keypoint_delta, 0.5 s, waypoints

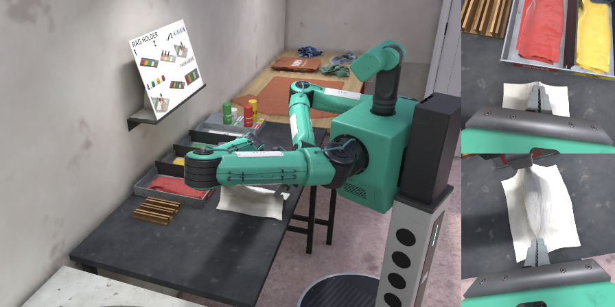R 144 856 1281, -42 89 18, 39 0 92, 2. L -42 855 1360, -46 87 19, 39 0 92, 2. Base. Camera 922, -1 47 88, 100 3 0

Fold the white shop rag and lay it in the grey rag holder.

R502442503498500494500500503 L502442502502501503499501494 B500500500
